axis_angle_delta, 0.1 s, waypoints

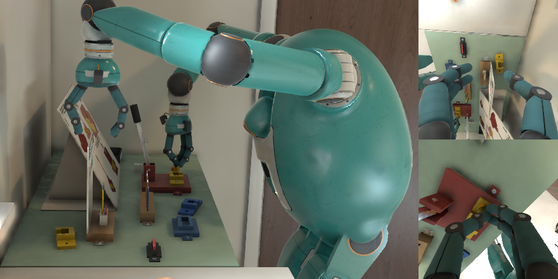R 330 -297 61, -1 0 -100, -79 -61 1, 0, tips 0 -3 143, 12 5 145, -12 5 145. L 544 252 278, 1 -1 -100, 100 1 1, 56, tips 0 37 145, 12 -36 146, -12 -36 146. Base. Camera 482 1584 566, -13 -97 -22, -99 12 5

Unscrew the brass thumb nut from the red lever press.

right position: 0.5 0.4 0.5; rotation: 0.00 -0.01 -1.00 2.4; gripper: 2.7; thumb: 0.0 -1.9 0.3; index: 0.0 1.8 0.2; middle: 0.0 1.7 0.2
left position: 0.0 0.0 0.0; rotation: 0.09 -0.06 -0.99 0.6; gripper: 5.7; thumb: 0.0 0.0 0.0; index: 0.0 0.0 0.0; middle: 0.0 0.0 0.0
base: 0.1 0.0 0.0
